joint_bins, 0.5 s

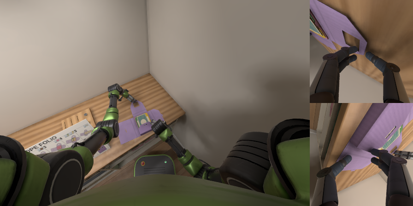R joints -38 -14 114 -23 -98 -23, 411 -32 854, 55 30 -78, 26 83 50, 45, tips 0 -32 146, 12 31 147, -12 30 147. L joints 6 29 58 20 -64 -151, 659 160 848, -14 -63 -76, 83 34 -44, 19, tips 0 18 145, 12 -18 146, -12 -18 146. Torso joints 676. Base. Camera 101 -3 1667, 53 -3 -85, -6 -100 0

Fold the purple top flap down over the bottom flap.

128 128 128 128 128 128 108 128 128 128 128 128 128 128 128 128 126 117 158 124 110 137 40 128 128 128 128 128 128 128 128 128 128 128 128 128
